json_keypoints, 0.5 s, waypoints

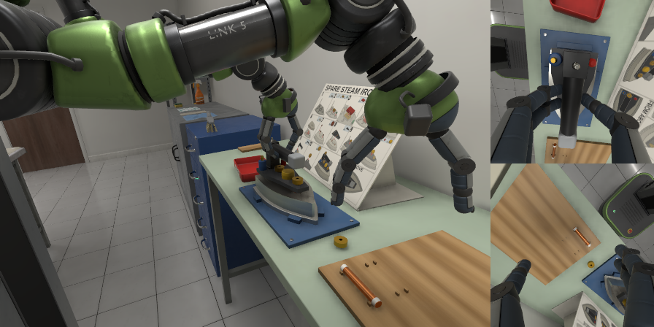R 511 -341 174, 0 0 -100, -77 64 0, 126, tips 0 -72 145, 12 71 147, -12 71 146. L 531 7 139, 1 0 -100, 100 1 1, 23, tips 0 19 145, 12 -20 146, -12 -21 146. Base. Camera 235 -558 344, 31 89 -35, 93 -35 -8
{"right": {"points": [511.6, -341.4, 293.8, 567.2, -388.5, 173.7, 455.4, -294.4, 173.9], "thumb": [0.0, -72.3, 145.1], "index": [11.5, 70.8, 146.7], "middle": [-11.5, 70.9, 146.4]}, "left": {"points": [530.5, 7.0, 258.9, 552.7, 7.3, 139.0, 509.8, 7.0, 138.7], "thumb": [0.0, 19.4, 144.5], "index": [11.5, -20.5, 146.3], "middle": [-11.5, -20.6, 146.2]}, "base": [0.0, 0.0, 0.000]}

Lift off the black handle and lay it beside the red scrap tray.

{"right": {"points": [511.4, -341.5, 293.9, 567.0, -388.5, 173.8, 455.3, -294.5, 174.0], "thumb": [0.0, -71.8, 145.0], "index": [11.5, 71.4, 146.4], "middle": [-11.5, 71.3, 146.3]}, "left": {"points": [530.0, 7.1, 274.6, 544.9, 7.3, 154.7, 517.0, 7.1, 154.4], "thumb": [0.0, -1.4, 135.2], "index": [11.5, -2.6, 139.4], "middle": [-11.5, -1.7, 139.3]}, "base": [-0.1, 0.0, 0.000]}
